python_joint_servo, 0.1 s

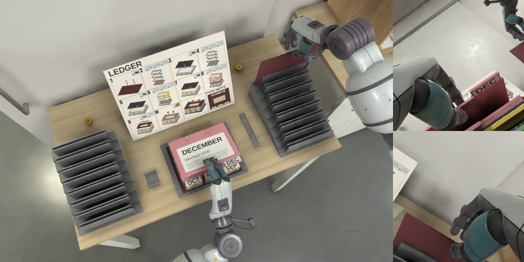R joints 107 37 -49 59 53 -71 12, 1019 -396 261, 12 -1 -99, 99 1 12, 13, tips 21 41 153, 34 74 155, 9 75 154. L joints 71 31 -71 110 -58 -65 89, 792 -19 111, 95 -4 -31, -31 10 -95, 1, tips 22 -45 154, 29 -67 154, 5 -65 153. Torso joints 425. Base. Camera 539 124 1114, 35 -13 -93, -36 -93 -1
right.servo_j([1.865, 0.647, -0.857, 1.035, 0.924, -1.231, 0.215])
right.gripper.move(0.013)
right.move_thumb(0.021, 0.041, 0.153)
right.move_index(0.034, 0.074, 0.155)
right.move_middle(0.009, 0.075, 0.154)
left.servo_j([1.241, 0.542, -1.247, 1.918, -1.020, -1.132, 1.548])
left.gripper.move(0.001)
left.move_thumb(0.022, -0.045, 0.154)
left.move_index(0.029, -0.067, 0.154)
left.move_middle(0.005, -0.065, 0.153)
torso.move(0.425)
base.move(0.000, 0.000, 0.000)

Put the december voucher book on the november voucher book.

right.servo_j([1.839, 0.654, -0.850, 1.048, 0.923, -1.209, 0.222])
right.move_thumb(0.021, 0.041, 0.154)
right.move_middle(0.008, 0.074, 0.154)
left.servo_j([1.231, 0.548, -1.246, 1.939, -1.023, -1.141, 1.538])
left.gripper.move(0.000)
left.move_thumb(0.022, -0.046, 0.152)
left.move_index(0.028, -0.068, 0.152)
left.move_middle(0.004, -0.066, 0.152)
